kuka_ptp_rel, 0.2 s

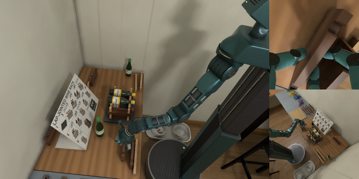R joints -40 18 84 -19 -67 -149, 456 275 64, 0 0 -100, -98 -20 0, 29, tips 0 -23 153, 20 11 153, -20 12 153. Torso joints 773. Base. Camera 359 739 1026, 13 -70 -71, -96 -28 10

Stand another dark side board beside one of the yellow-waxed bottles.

PTP_REL {A1 -0.10, A2 0.01, A3 -0.32, A4 -0.11, A5 0.26, A6 0.21}
GRIP(20.0)
SET_thumb({thumb_x 0.0, thumb_y 3.2, thumb_z 0.0})
SET_index({index_x -3.0, index_y -1.7, index_z 0.1})
SET_middle({middle_x 3.0, middle_y -1.7, middle_z 0.1})
